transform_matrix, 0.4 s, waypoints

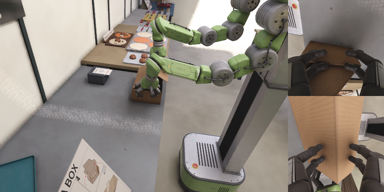R 512 14 174, -8 1 -100, -100 -1 8, 67, tips 19 -41 142, 18 42 143, -18 42 143, -18 -40 143. L 557 145 78, 14 -32 -94, 96 26 6, 41, tips 19 29 131, 18 -29 131, -18 -28 129, -18 29 130. Base. Camera 490 1027 697, 7 -81 -58, -99 -14 7
right matrix: 0.008 -0.996 -0.083 0.512 -1.000 -0.009 0.005 0.014 -0.006 0.083 -0.997 0.174; gripper: 0.067; thumb: 0.019 -0.041 0.142; index: 0.018 0.042 0.143; middle: -0.018 0.042 0.143; ring: -0.018 -0.040 0.143
left matrix: -0.226 0.964 0.144 0.557 0.912 0.261 -0.316 0.145 -0.342 0.060 -0.938 0.078; gripper: 0.041; thumb: 0.019 0.029 0.131; index: 0.018 -0.029 0.131; middle: -0.018 -0.028 0.129; ring: -0.018 0.029 0.130
base: 0.000 0.000 0.000

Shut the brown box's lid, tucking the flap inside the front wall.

right matrix: 0.016 -1.000 0.011 0.540 -1.000 -0.016 0.005 0.013 -0.005 -0.011 -1.000 0.146; gripper: 0.066; index: 0.018 0.041 0.142; middle: -0.018 0.041 0.143; ring: -0.018 -0.040 0.142
left matrix: -0.227 0.963 0.146 0.557 0.914 0.262 -0.311 0.144 -0.338 0.063 -0.939 0.075; thumb: 0.019 0.028 0.131; index: 0.018 -0.028 0.131; middle: -0.018 -0.032 0.134; ring: -0.018 0.028 0.130
